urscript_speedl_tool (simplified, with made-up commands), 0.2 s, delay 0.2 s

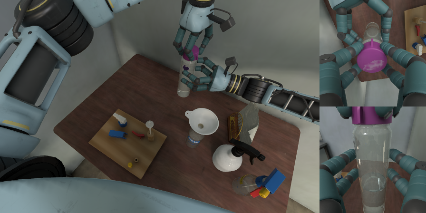R 98 378 380, -92 0 39, 39 1 92, 45, tips 19 -31 130, 19 31 131, -19 31 131, -19 -30 131. L 93 298 380, 1 100 1, -73 1 -69, 23, tips 20 18 130, 19 -21 131, -19 -23 131, -19 20 131. Base. Head 14 58. Camera 625, 0 85 53, 100 0 0

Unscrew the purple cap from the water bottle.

right: speedl(in_tool([0.000, 0.000, 0.000, 0.00, 0.00, 0.00]), a=5)
right: rq_move(195)
right: set_thumb([0.000, 0.000, 0.000])
right: set_index([0.000, 0.000, 0.000])
right: set_middle([0.000, 0.000, 0.005])
right: set_ring([0.000, 0.000, 0.000])
left: speedl(in_tool([0.000, 0.000, 0.000, 0.00, 0.00, 0.00]), a=5)
left: rq_move(238)
left: set_thumb([0.000, 0.000, 0.000])
left: set_index([0.000, 0.000, 0.000])
left: set_middle([0.000, 0.000, 0.000])
left: set_ring([0.000, 0.000, 0.000])
set_base([0.000, 0.000, 0.00])
set_head([0.00, 0.00])
